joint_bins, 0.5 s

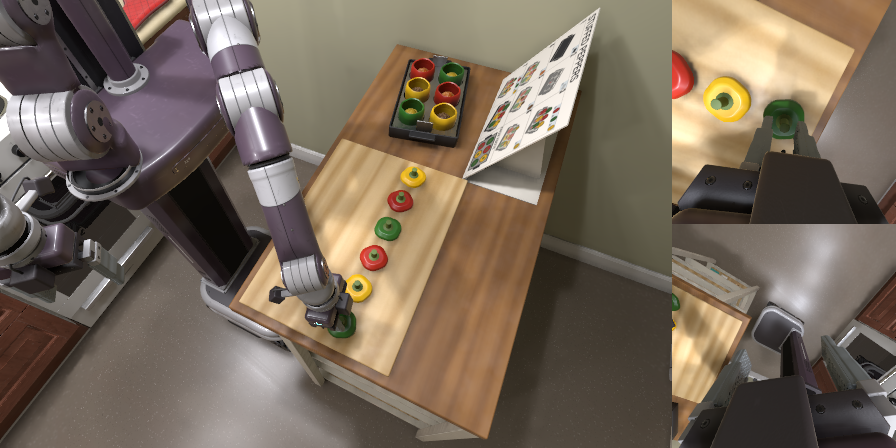R joints 61 -19 32 134 0 32 -13, 158 -362 316, 1 -1 -100, -74 -67 0, 94. L joints -44 83 5 45 -15 41 68, 489 -177 59, 19 5 -98, 21 -98 -1, 30. Torso joints 888. Base. Camera 628 -365 846, -27 42 -86, 89 45 -6

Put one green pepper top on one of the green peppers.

128 128 128 128 128 128 128 255 128 133 127 124 127 127 129 28 128 128 128 128
